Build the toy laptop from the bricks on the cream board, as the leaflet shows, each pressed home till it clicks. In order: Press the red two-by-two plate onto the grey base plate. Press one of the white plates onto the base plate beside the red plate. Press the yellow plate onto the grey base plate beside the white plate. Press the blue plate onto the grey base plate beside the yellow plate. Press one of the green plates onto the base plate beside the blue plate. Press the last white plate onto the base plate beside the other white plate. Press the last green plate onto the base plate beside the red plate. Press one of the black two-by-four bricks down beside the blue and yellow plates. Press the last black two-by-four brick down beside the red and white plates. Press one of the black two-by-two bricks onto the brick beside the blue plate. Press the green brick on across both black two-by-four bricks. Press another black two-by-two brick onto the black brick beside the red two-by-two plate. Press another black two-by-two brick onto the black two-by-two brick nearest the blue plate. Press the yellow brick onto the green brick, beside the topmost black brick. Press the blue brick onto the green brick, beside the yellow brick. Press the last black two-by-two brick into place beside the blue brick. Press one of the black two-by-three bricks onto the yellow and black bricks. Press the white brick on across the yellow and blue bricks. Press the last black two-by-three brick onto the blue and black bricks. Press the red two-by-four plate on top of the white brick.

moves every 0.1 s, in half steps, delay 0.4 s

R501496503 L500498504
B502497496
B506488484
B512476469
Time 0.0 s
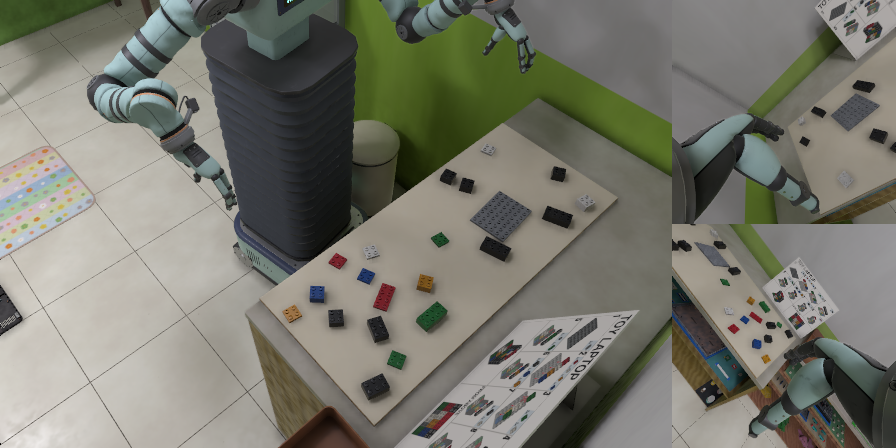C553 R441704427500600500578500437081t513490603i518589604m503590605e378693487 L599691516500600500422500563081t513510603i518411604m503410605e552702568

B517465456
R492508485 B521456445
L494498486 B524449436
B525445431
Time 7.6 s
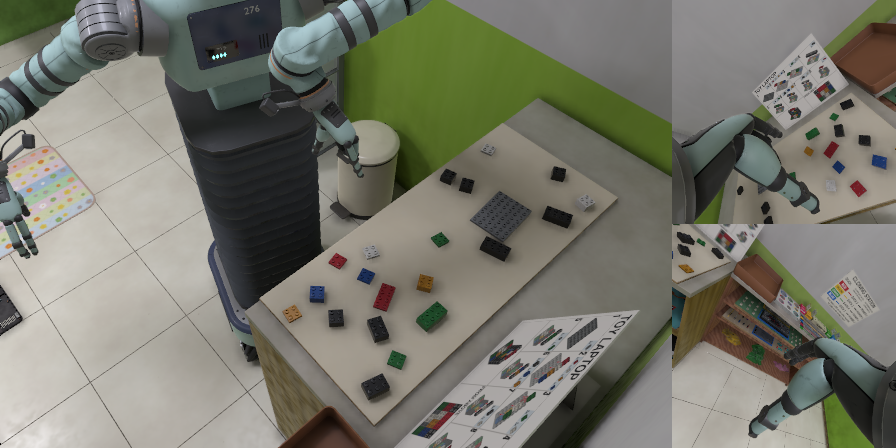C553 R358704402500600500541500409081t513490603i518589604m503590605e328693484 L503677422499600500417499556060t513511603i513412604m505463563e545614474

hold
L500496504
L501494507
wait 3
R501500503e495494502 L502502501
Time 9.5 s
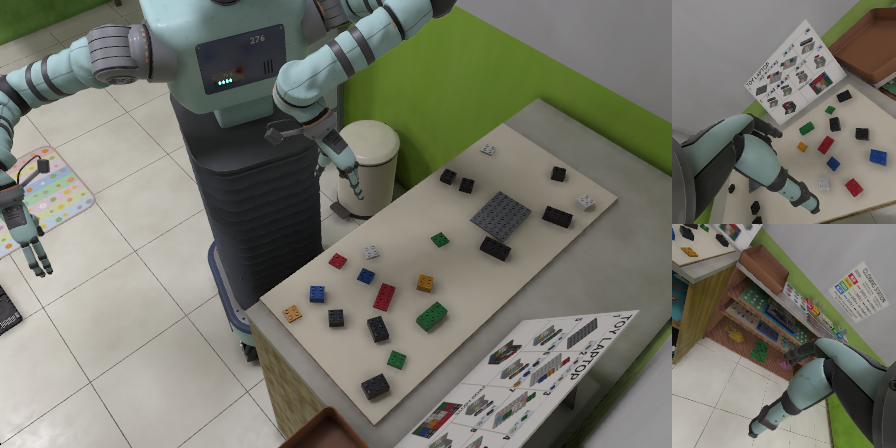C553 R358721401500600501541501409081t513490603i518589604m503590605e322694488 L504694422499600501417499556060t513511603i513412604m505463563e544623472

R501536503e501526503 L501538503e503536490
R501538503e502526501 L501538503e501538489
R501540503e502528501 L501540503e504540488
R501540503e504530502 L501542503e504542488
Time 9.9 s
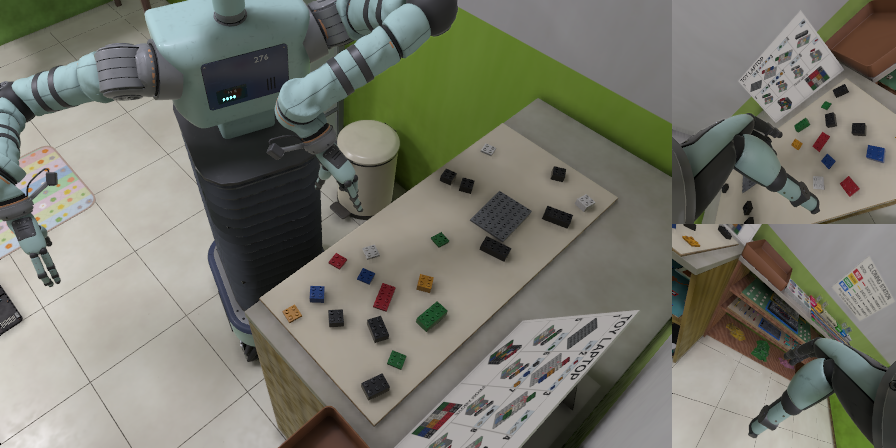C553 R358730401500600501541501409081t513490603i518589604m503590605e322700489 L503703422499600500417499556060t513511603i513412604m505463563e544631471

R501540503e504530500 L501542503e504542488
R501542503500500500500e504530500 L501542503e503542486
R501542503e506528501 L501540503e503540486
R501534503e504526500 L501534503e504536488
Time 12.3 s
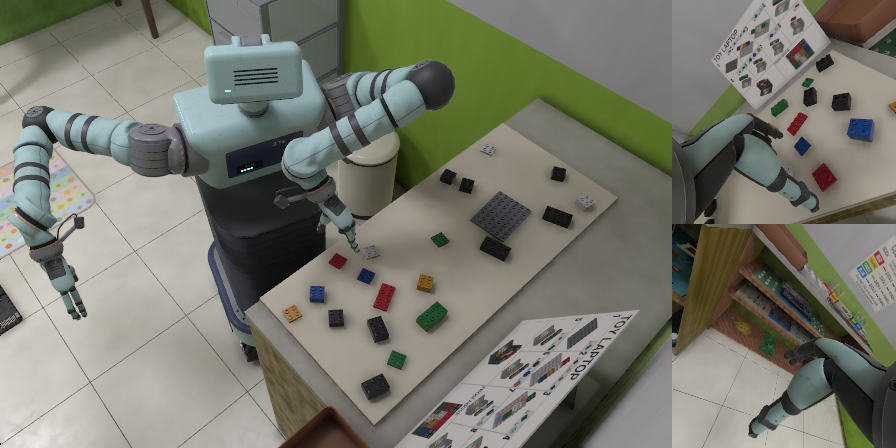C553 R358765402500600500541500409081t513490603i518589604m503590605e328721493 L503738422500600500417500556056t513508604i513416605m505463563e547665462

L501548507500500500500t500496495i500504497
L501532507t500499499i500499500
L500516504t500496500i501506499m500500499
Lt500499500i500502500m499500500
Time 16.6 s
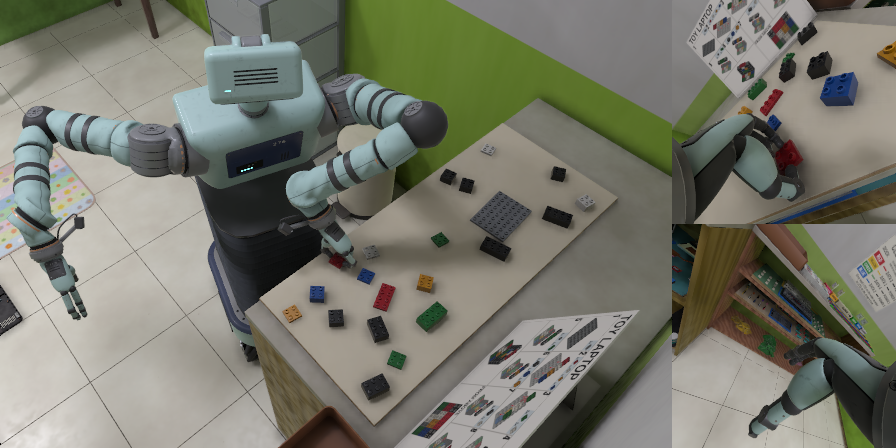C553 R358765402500600500541500409081t513490603i518589604m503590605e328721493 L503762424500600500417500556017t513482591i514442592m506463557e545679449

hold
L502494501
hold
hold
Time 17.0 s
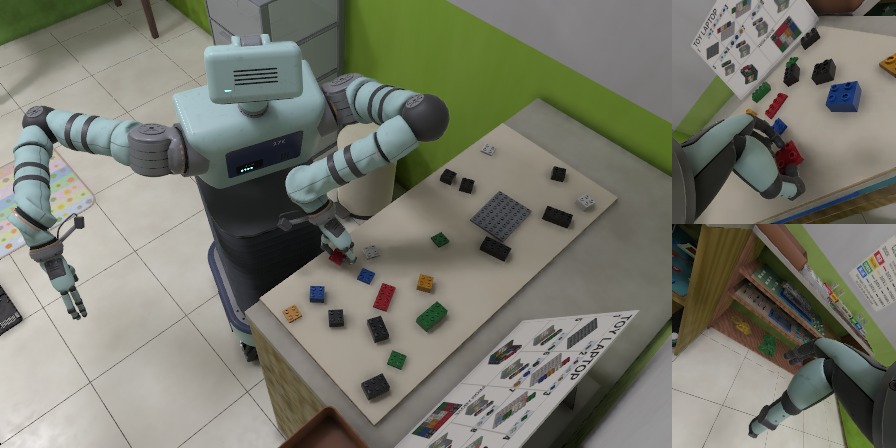C553 R358765402500600500541500409081t513490603i518589604m503590605e328721493 L503758424500600500417500556017t514481591i515442592m506463556e545676451

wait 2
L513486500
L530478495
L557480490498502499500
L583486485496504500500
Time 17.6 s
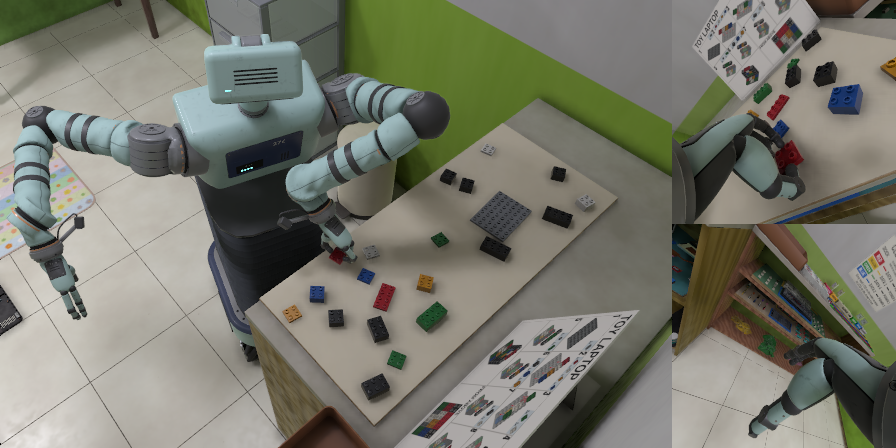C553 R358765402500600500541500409081t513490603i518589604m503590605e328721493 L503758424500600500417500556017t514481591i515442592m506463556e545675452

L601492485496506500500
L606496488496506498500
L608498493495504497500
L607498498494504499500
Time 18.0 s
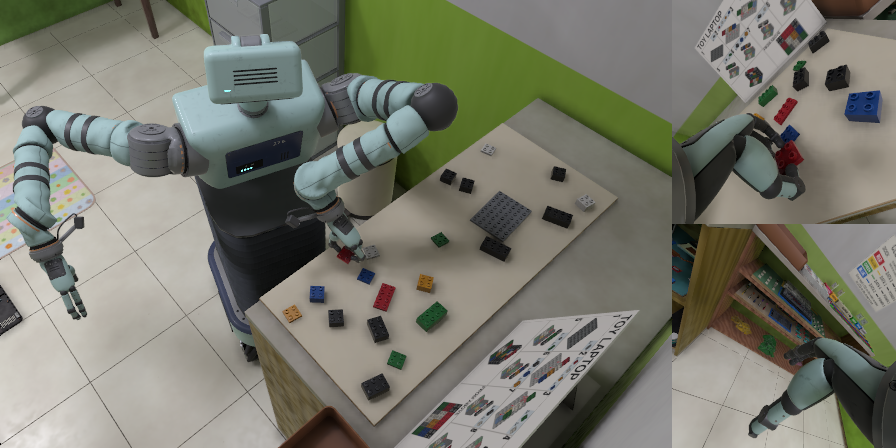C553 R358765402500600500541500409081t513490603i518589604m503590605e328721493 L510755422500600500418500557017t514481591i515442592m506463556e551674457

L608498505496504500500
L609496512496504498500
L608496518495504497500
L606498526494504499500
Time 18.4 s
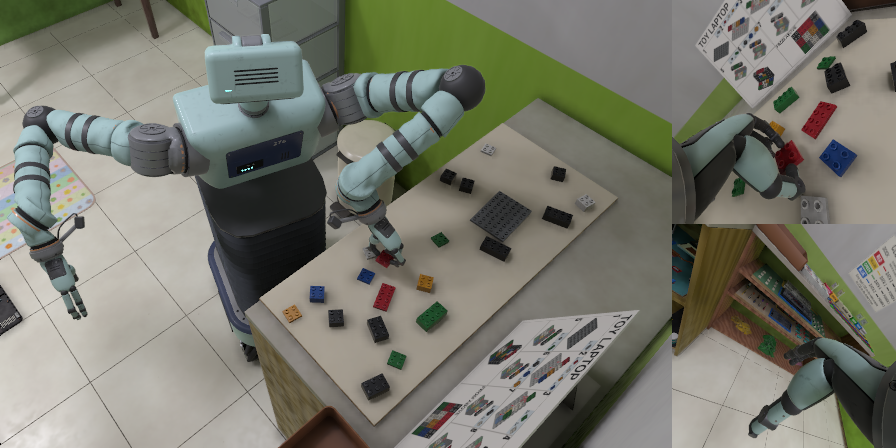C553 R358765402500600500541500409081t513490603i518589604m503590605e328721493 L533754419500600497420502560016t514481591i515442592m506463556e567676474

L604498534496504500500
L600498542496504498500
L596498549496504498500
L593498556496504500500
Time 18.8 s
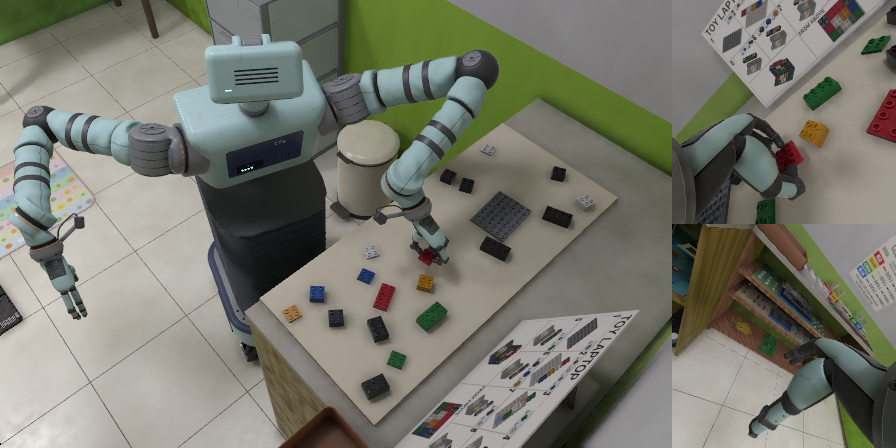C553 R358765402500600500541500409081t513490603i518589604m503590605e328721493 L556754421500600493422504563016t514481591i515442592m506463556e578682495

L586496564496504500500
L583496569496504498500
L578498575496504498500
L573498579496504500500
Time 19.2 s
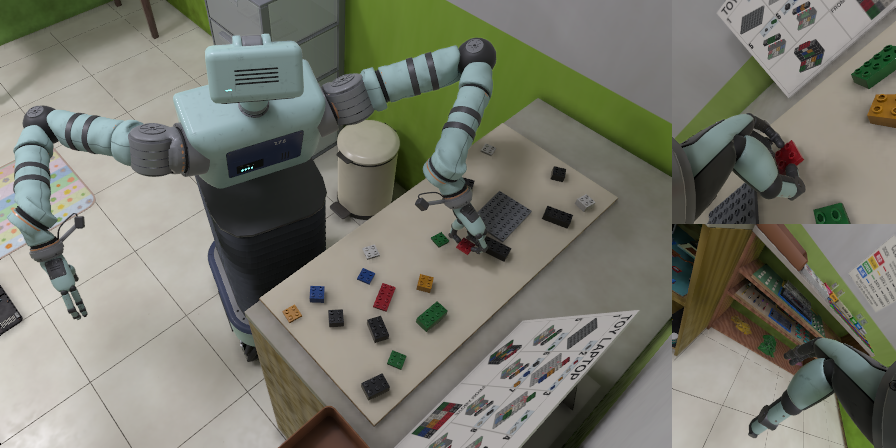C553 R358765402500600500541500409081t513490603i518589604m503590605e328721493 L579754429500600491425506565016t514481591i515442592m506463556e582690518

L566500580496504500500
L560504579496504500500e466528561
L548510568496504500500e469512545
L535516554496504498500e478498529
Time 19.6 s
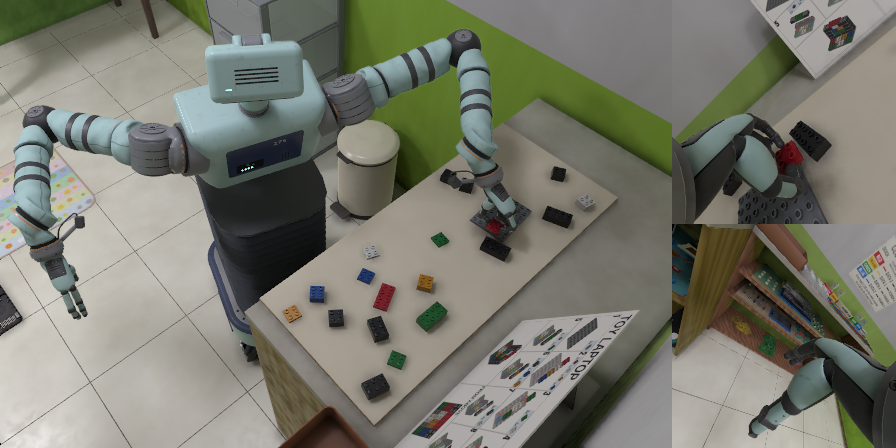C553 R358765402500600500541500409081t513490603i518589604m503590605e328721493 L597754444500599487427508568016t514481591i515442592m506463556e577699539

L521520534e488490514
L508520515500502500500e497488501
L502512505t499498499
hold
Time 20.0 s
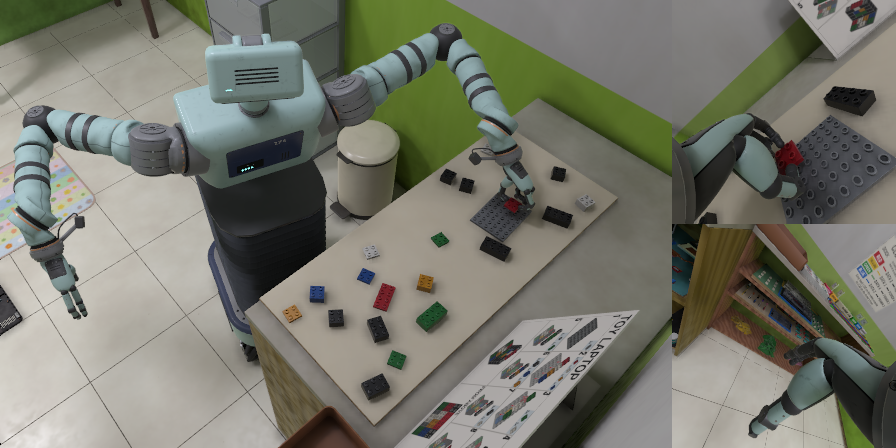C553 R358765402500600500541500409081t513490603i518589604m503590605e328721493 L610755460499599484429511570016t514481591i515442592m506463556e570704553

hold
hold
hold
hold
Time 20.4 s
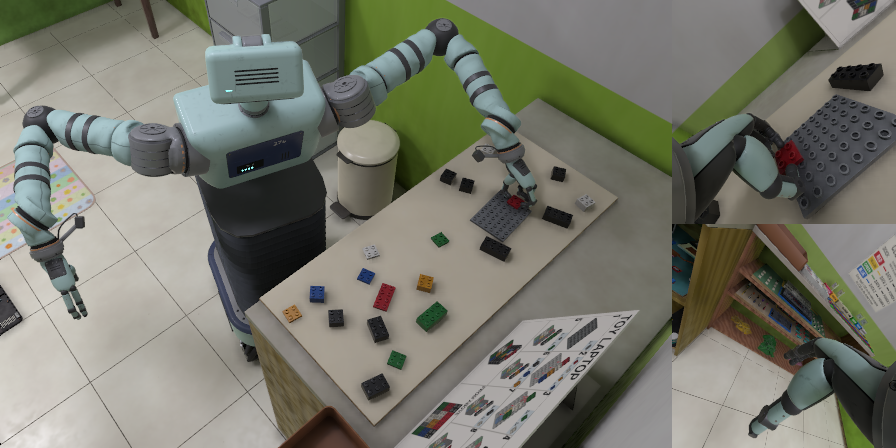C553 R358765402500600500541500409081t513490603i518589604m503590605e328721493 L613760465499599483430511571016t514481591i515442592m506463556e568702555

L498498499
hold
hold
hold
L495496504497498501500
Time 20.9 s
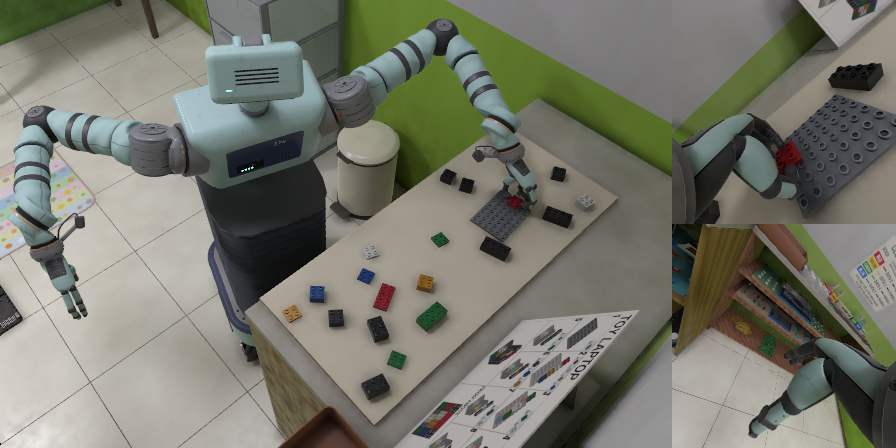C553 R358765402500600500541500409081t513490603i518589604m503590605e328721493 L613760465499599483430511571016t514481591i514441592m506463556e568702555

L493496505496496503500e495494504
L492496507496496503500e495490504
L492496507496498503500e495492504
L495498504
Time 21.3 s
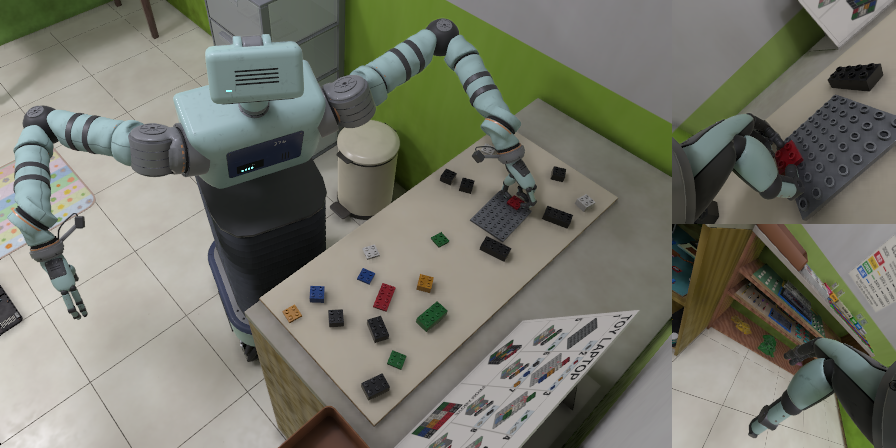C553 R358765402500600500541500409081t513490603i518589604m503590605e328721493 L613760465499599483430511571016t514481591i514441592m506463556e568702554

L499502502
hold
L502500501
L501500503
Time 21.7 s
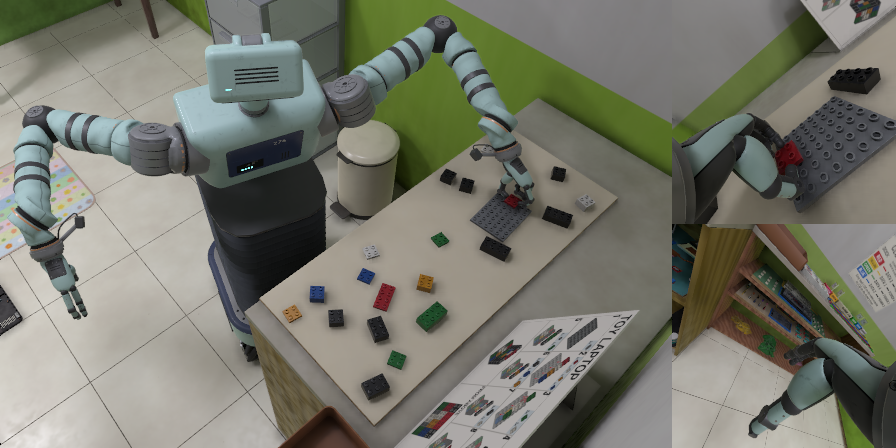C553 R358765402500600500541500409081t513490603i518589604m503590605e328721493 L612760466498598481429512569016t514481591i514441592m506463556e567701556

L499500502
L499502502
hold
L499500502
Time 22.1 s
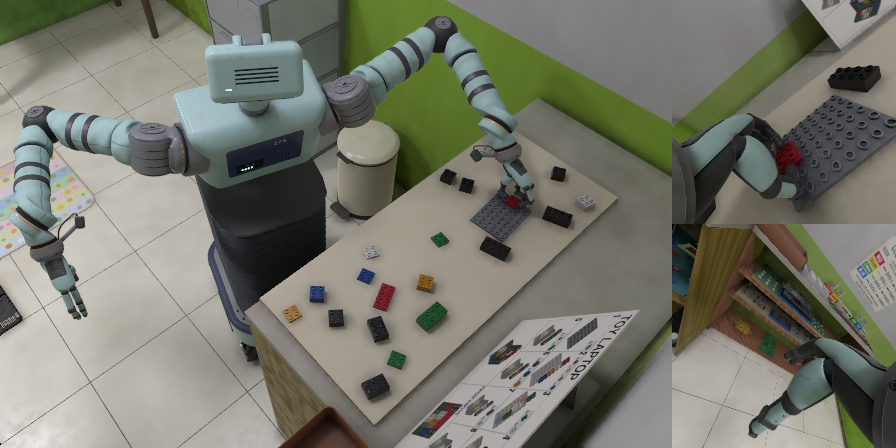C553 R358765402500600500541500409081t513490603i518589604m503590605e328721493 L612761466497598480429512569016t514481591i514441592m506463556e567701556

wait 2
L499498502t500499500i500502499
L499496502t500501500i500501500
Li500499500
L499494502502498501500t500502500i500498500
L497490501512500499500t500502500i500497500
L498486499520500497500t501497500i500503500m499500506
L499482497525500495500t501495500i500505500
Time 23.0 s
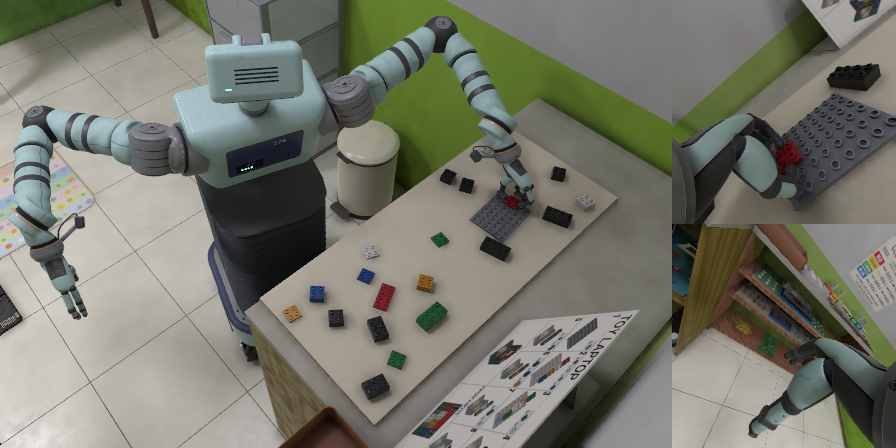C553 R358765402500600500541500409081t513490603i518589604m503590605e328721493 L612761466497598480429512569016t514481591i514441592m506463556e567701555

L498482499525500495500i500505500m500500505
L498488499514500499500t500496500i500505500
L499494502504500500500i501505500
Li501505500
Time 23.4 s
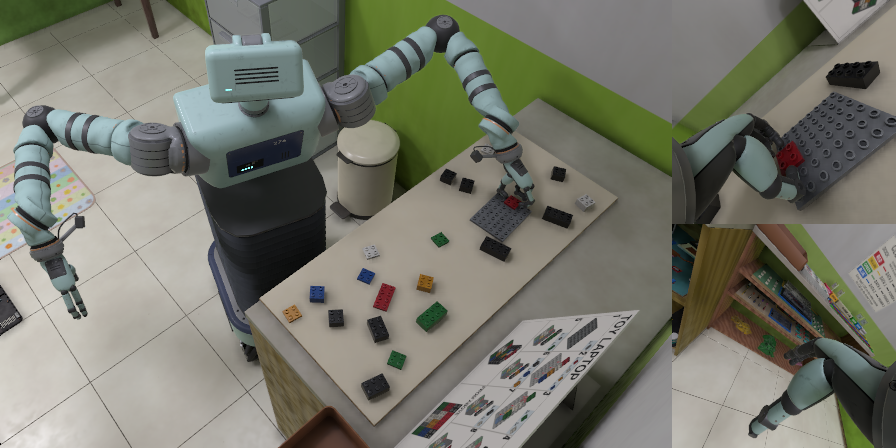C553 R358765402500600500541500409081t513490603i518589604m503590605e328721493 L612760466498599488428507569019t514483591i514440592m505464558e569699553

Lt500498500i501505500
Lt500497500i500505500
Lt500496500i500505500
Lt500496500i500505500
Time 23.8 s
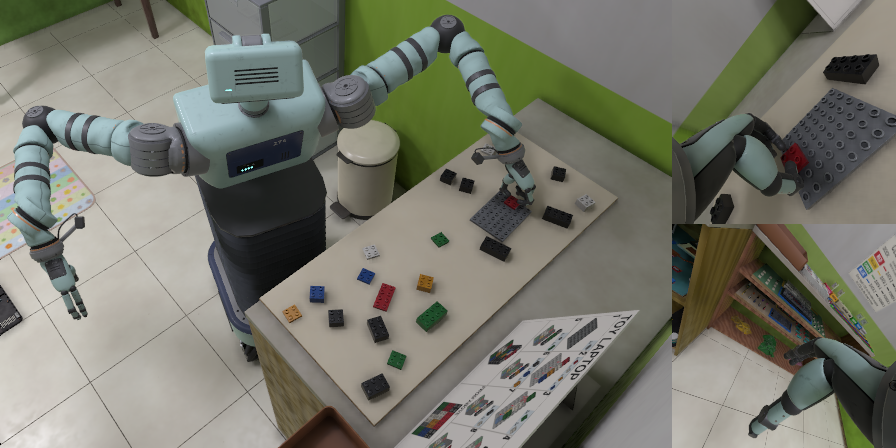C553 R358765402500600500541500409081t513490603i518589604m503590605e328721493 L612758466500600500428500570011t515478591i514445592m505464562e570697550

Li501505499
Lt500496499i501504499
L499498502t500496499
Lt500496500
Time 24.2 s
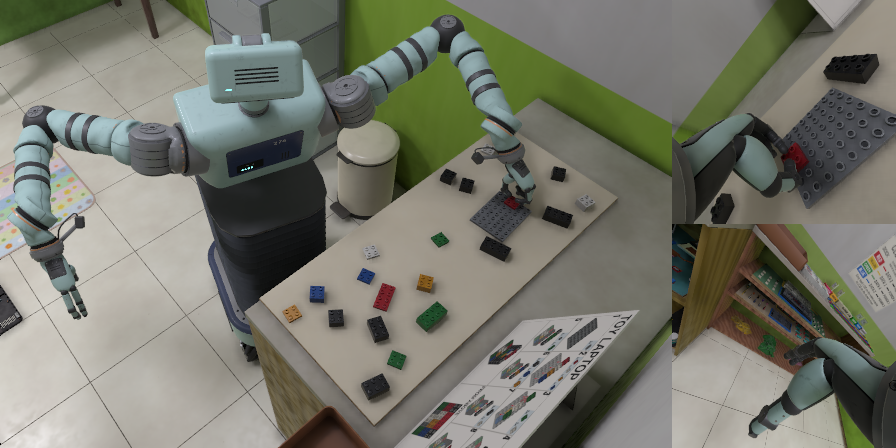C553 R358765402500600500541500409081t513490603i518589604m503590605e328721493 L612758466500600500428500570004t514474591i515452592m505464562e570697550

Lt500496500
Lt500496500
Lt500495500
L499498502t500498499i500503499
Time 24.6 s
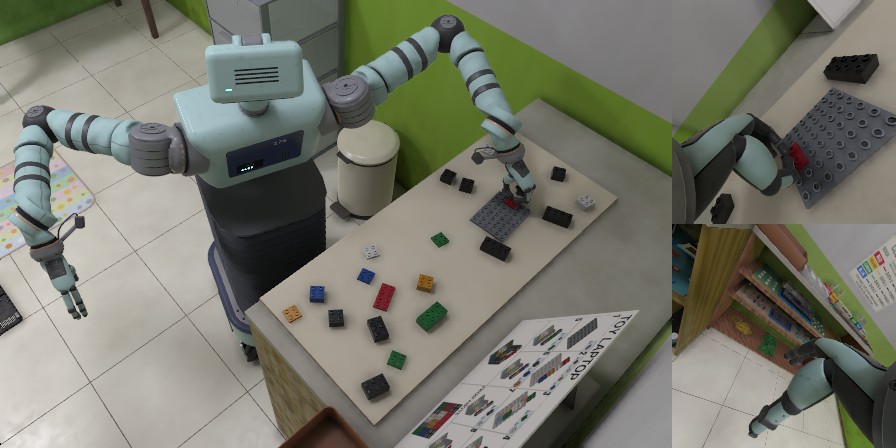C553 R358765402500600500541500409081t513490603i518589604m503590605e328721493 L612758466500600500428500570000t514470590i516457591m506464562e570697550

L499500502m500500498
L499504502t501498498m500500497
L499506502
L499508502m500500497
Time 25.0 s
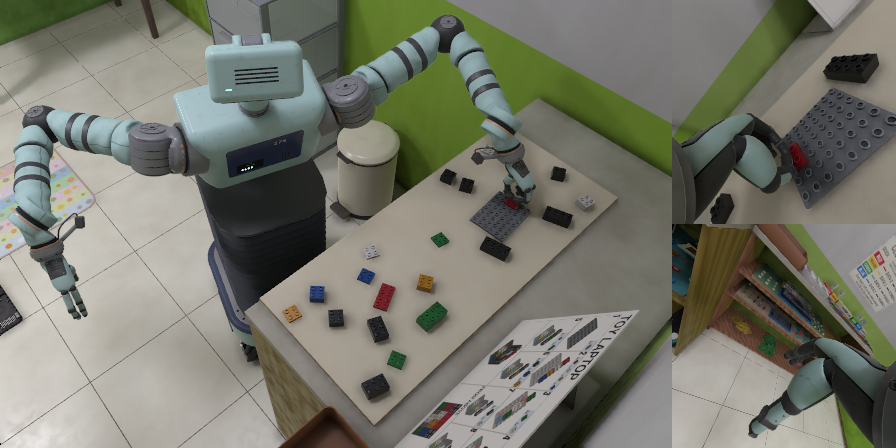C553 R358765402500600500541500409081t513490603i518589604m503590605e328721493 L612758466500600500428500570000t514466591i516457592m506464562e570697550

L499512502
L499516502t501495497i501505497
L501520503502500501500t502488493i502511493m500500499
L501526503t503482488i504516488m500500498
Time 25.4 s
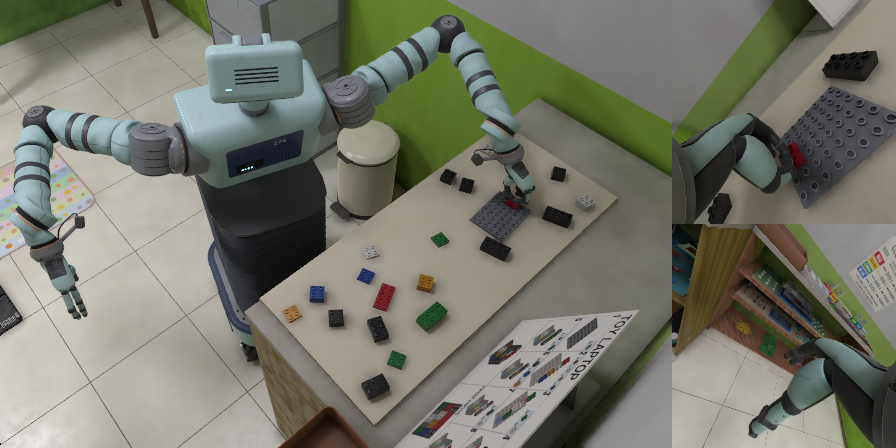C553 R358765402500600500541500409081t513490603i518589604m503590605e328721493 L612759466500600500428500570000t514467591i516458592m506463560e571697550

L501530503t503481488m500500497
hold
L501526503m500500498
L501508503t503482489m500499498
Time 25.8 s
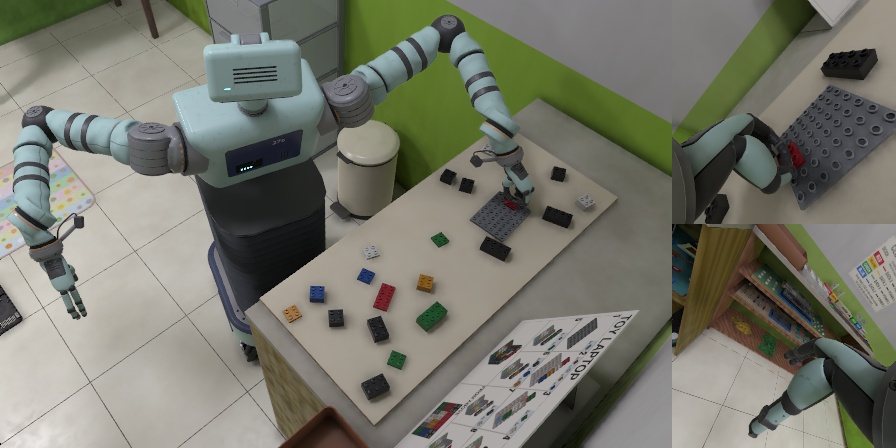C553 R357765402500600500541500409081t513490603i518589604m503590605e328721493 L612760466500600500428501570000t515466589i516458590m506463558e571697549

L501490503m500500499e497506505
L501482503t502489494i502509494m500500501
L498480504t500502499i499494499m500500503
Lt500513500i498484501m499500507
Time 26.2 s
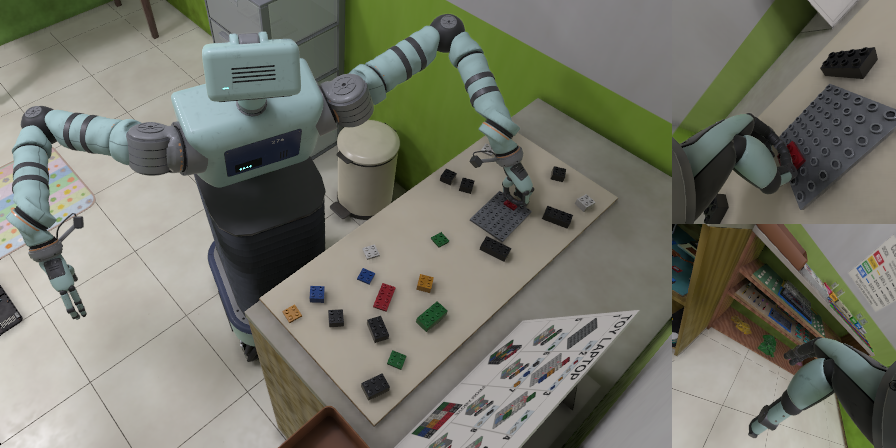C553 R357765402501600500541500409081t513490603i518589604m503590605e328721492 L612760466501600499429501570000t515466589i516458590m506463555e571697549

Lt500515501i498483501
Lt499512501m500500504
Lm500500502
Lm500500502
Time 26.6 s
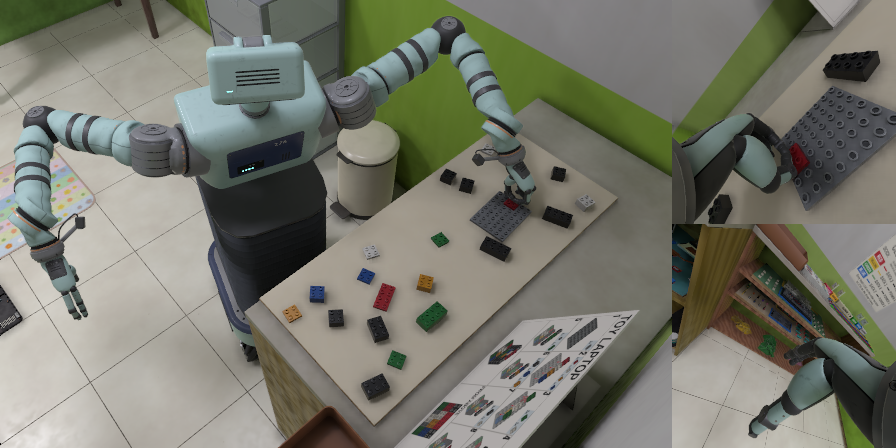C553 R358765402500600500541500409081t513490603i518589604m503590605e328721493 L612758466500600500428499570000t515466590i516457590m506463555e570698550

L499496502t500501500
hold
hold
hold
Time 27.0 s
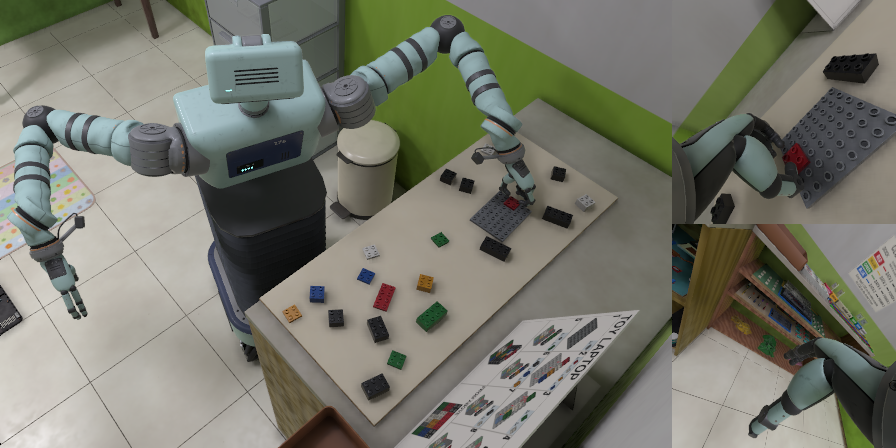C553 R358765402500600500541500409081t513490603i518589604m503590605e328721493 L612758466500600501428499570015t514480590i514441591m505463561e570697550

L493486492500496500500t499506500i499494500
L483476480500490500500t499508500i499493500
L466480462500482500500
L449488442500474500500t500503500
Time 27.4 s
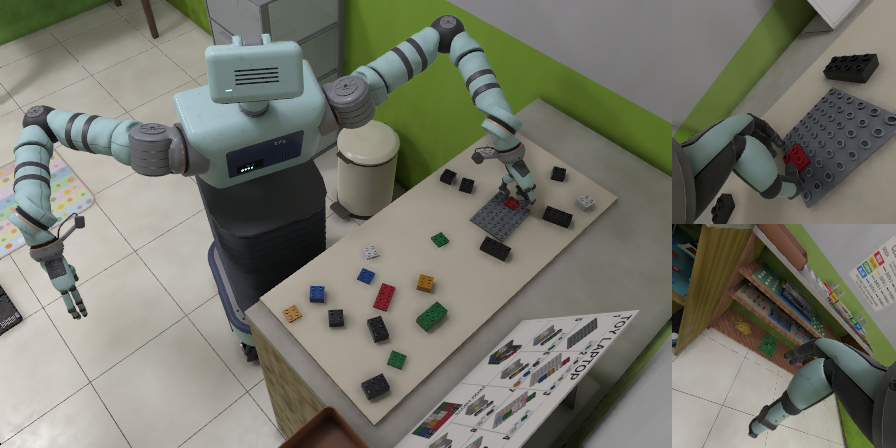C553 R358765402500600500541500409081t513490603i518589604m503590605e328721493 L612758466500600501428499570016t514480590i514440591m505463563e570697550

L436494432500470500500
L428498430500470500500
L422498434498470499500
L419498439498470499500
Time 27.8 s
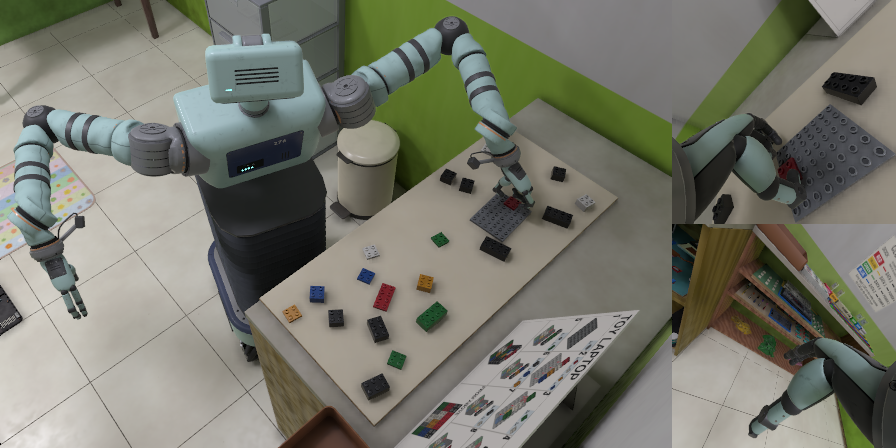C553 R358765402500600500541500409081t513490603i518589604m503590605e328721493 L607754459500600501422499562026t513488590i513434591m505463563e572696547

L415500446500470500500e522494390
L411500451500470500500e512488382
L408498456500470500500
L404500463502470501500
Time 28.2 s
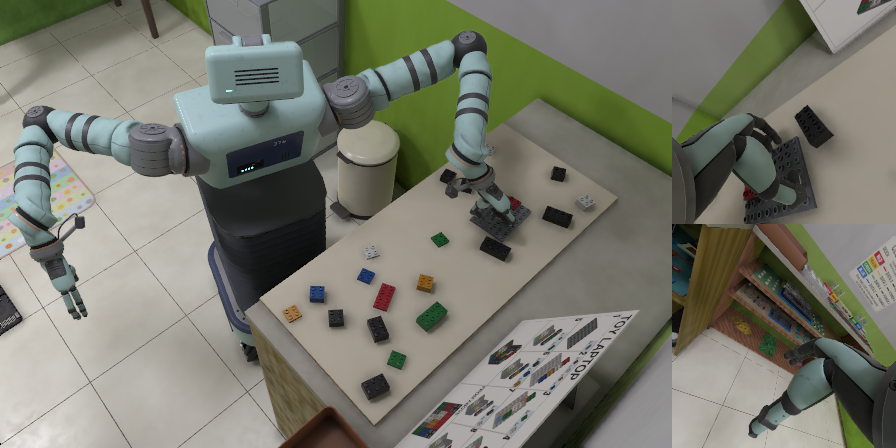C553 R358765402500600500541500409081t513490603i518589604m503590605e328721493 L593754446500600500411500545027t513488590i513434591m505463563e580694530

L401500473502470501500
L400500479500468500500
L399500485500470500500
L398500492501470503500e450492397
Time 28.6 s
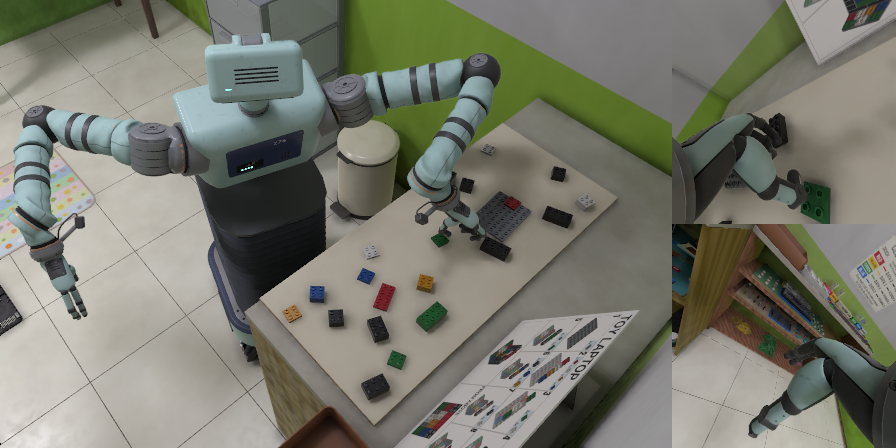C553 R358765402500600500541500409081t513490603i518589604m503590605e328721493 L571755433500600500402500521027t513488590i513434591m505463563e583692505

L402500498501470503500e447488404
L405500504500470500500e441486415
L417500508500470500500e447498429
L430502508501470503500e459512445
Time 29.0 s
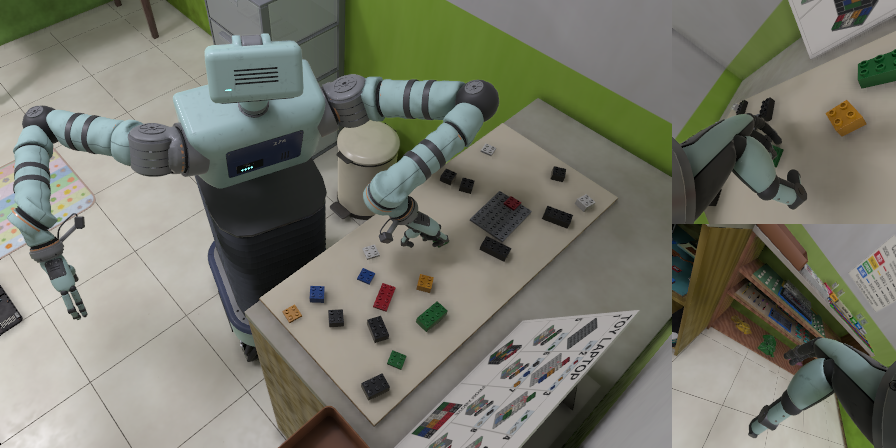C553 R358765402500600500541500409081t513490603i518589604m503590605e328721493 L549755429501600500400501497027t513488590i513434591m505463563e577691480

L449506507501478503500
L468506506501488503500
L486502506
L497500505
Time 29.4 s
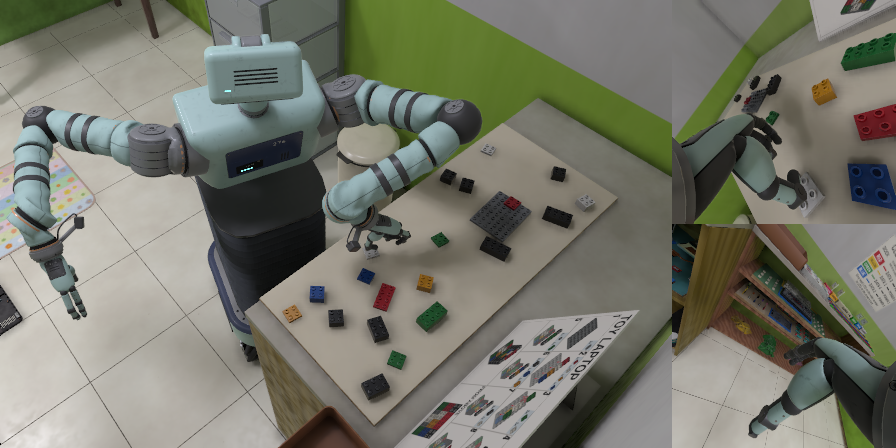C553 R358765402500600500541500409081t513490603i518589604m503590605e328721493 L529756429501600500403501474027t513488590i513434591m505463563e565688461

hold
hold
hold
hold
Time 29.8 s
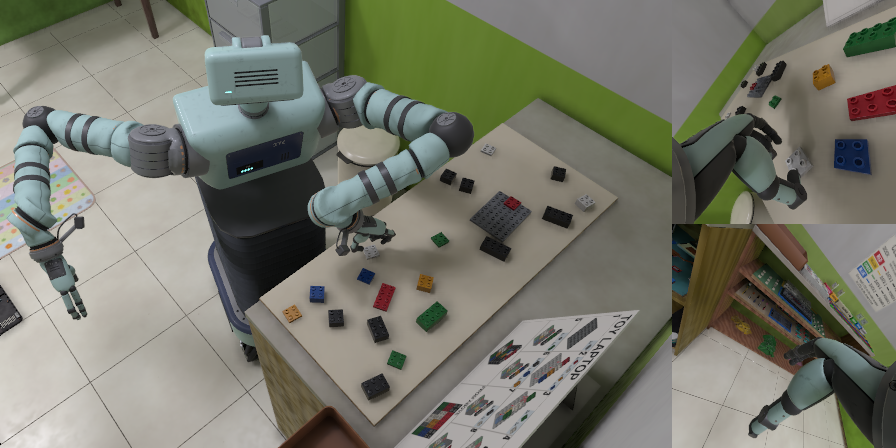C553 R358765402500600500541500409081t513490603i518589604m503590605e328721493 L523757430500600501406500466027t513488590i513434591m505463563e560691455

hold
L502498501
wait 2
L501498503
hold
L502502505t500499500i500501500
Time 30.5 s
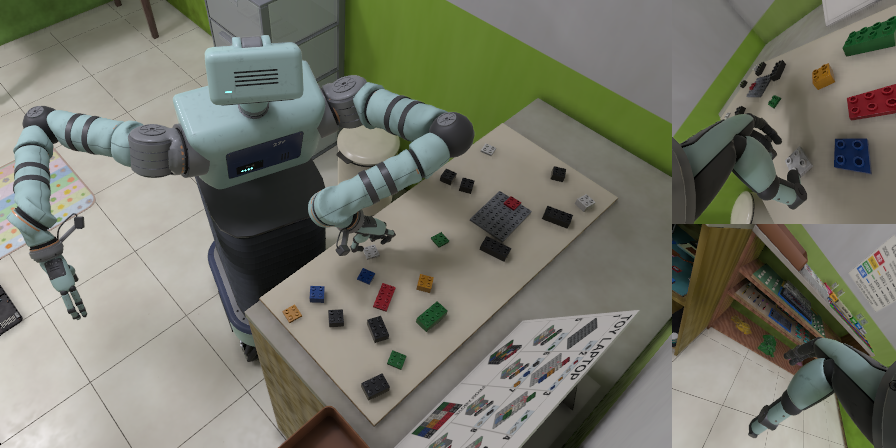C553 R358765402500600500541500409081t513490603i518589604m503590605e328721493 L523757430500600501406500467027t513488590i513434591m505463563e561691455

L502510505500498500500t500496499i500504499m500500498
L500514504t500499500i500502500m500500499
L499514506498498499500i500499500m501500500
L499516506m500500501
L500518504i500499500
L501514503t500501500
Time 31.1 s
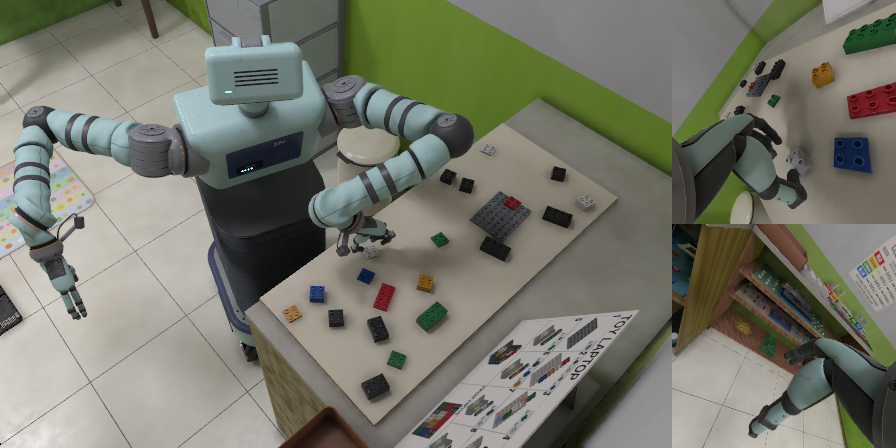C553 R358765402500600500541500409081t513490603i518589604m503590605e328721493 L523759430500600501406500466025t513487590i513435591m505463562e561692455

L502508501
L502504501
L501502503
L501502503
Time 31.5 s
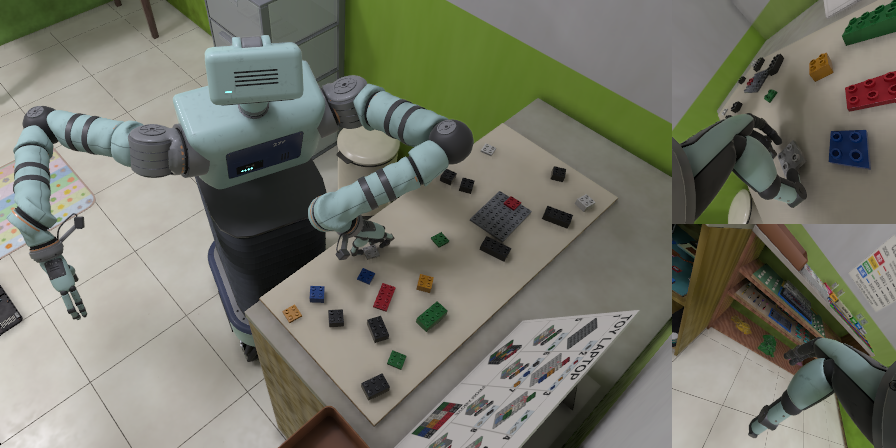C553 R358765402500600500541500409081t513490603i518589604m503590605e328721493 L523763431500600500406500465025t513486590i513434591m505463562e561695453

Li500500501
L501502503t501500500
hold
hold
Lt500496500i500505501
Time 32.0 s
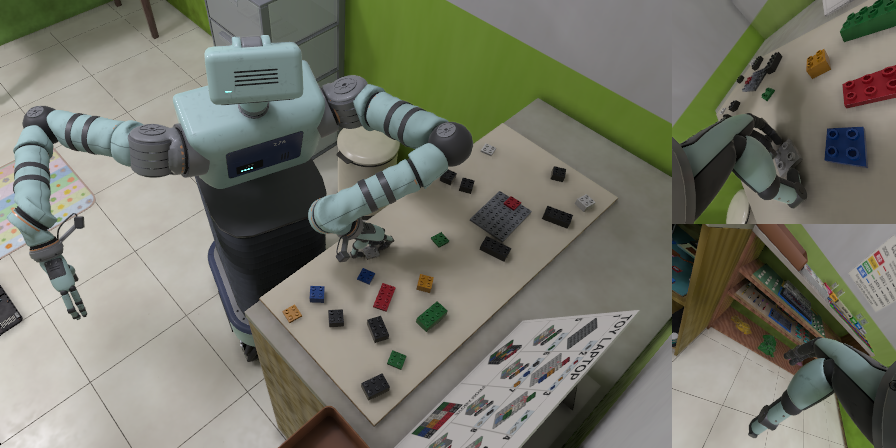C553 R358765402500600500541500409081t513490603i518589604m503590605e328721493 L523764430500600500406500465026t513487590i513434591m505463562e561696453

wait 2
Li500505501
hold
Lt500498501i500505501
Lt500498500
Lt500501500i500501500
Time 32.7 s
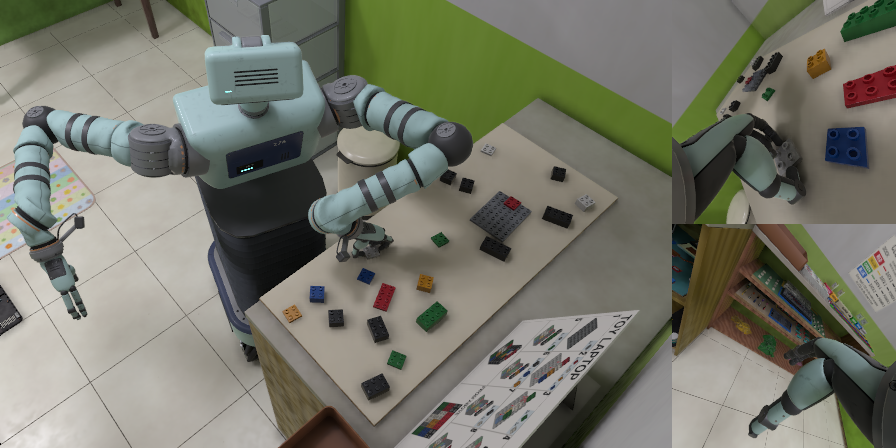C553 R358765402500600500541500409081t513490603i518589604m503590605e328721493 L523764431501600500406501465021t514484590i514437591m505463562e561696453

Lt500499499i500502499m500500498
Lm500500497
Lt500497500
Lm500500497
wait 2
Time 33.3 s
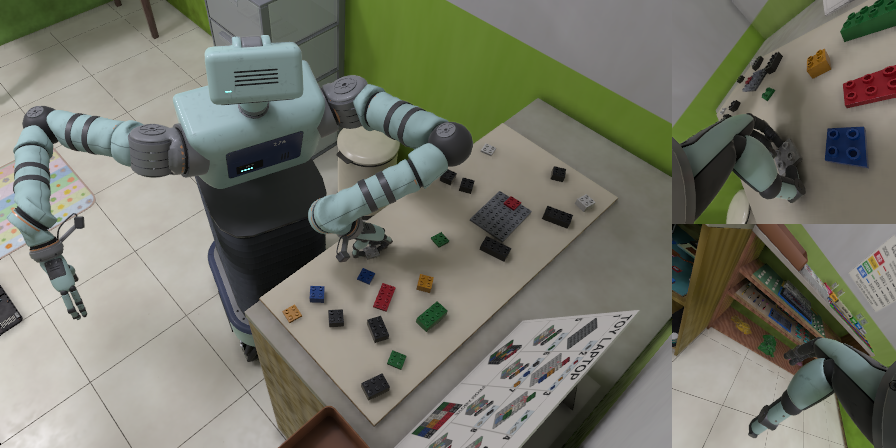C553 R358765402500600500541500409081t513490603i518589604m503590605e328721493 L523764431501600500406501465018t514483590i514441591m505463562e561697453

L501496503
L501490503
L501484503i500503500m500500499
L501480503
L501480503i500503500
